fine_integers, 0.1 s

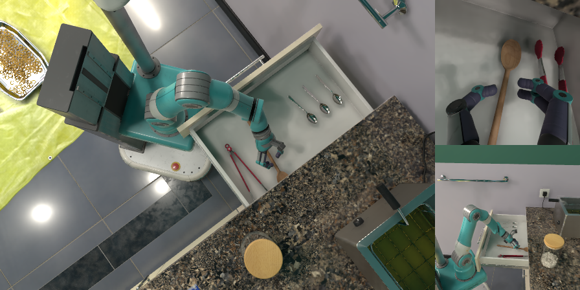R 467 -70 35, 53 -54 -65, -52 -81 26, 28, tips 0 -22 108, 10 21 109, -10 21 109. Camera 309 -195 1302, -3 10 -99, 97 25 -1
46730,-6968,3539,24429,-5592,9619,2800,0,-2187,10837,967,2053,10929,-967,2053,10930

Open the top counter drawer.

47142,-7369,2831,24480,-5734,9646,2791,0,-2209,10811,967,2104,10869,-967,2104,10869
